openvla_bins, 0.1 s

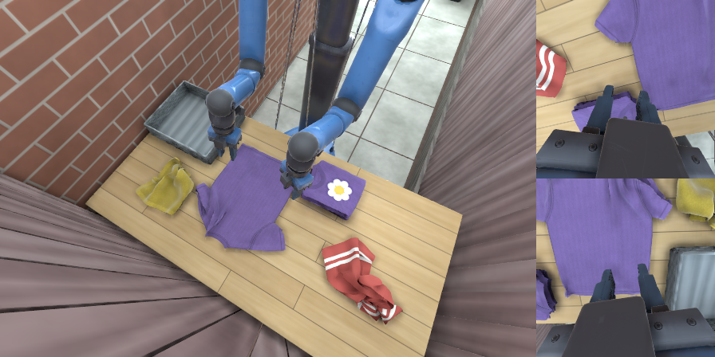R -140 -86 865, -5 54 84, -93 -32 15, 35. L 77 38 802, -4 52 85, -55 -73 41, 35. Base. Camera 977, -3 -41 -91

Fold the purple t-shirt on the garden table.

128 128 128 128 128 128 95 128 128 127 129 127 128 95 128 128 128
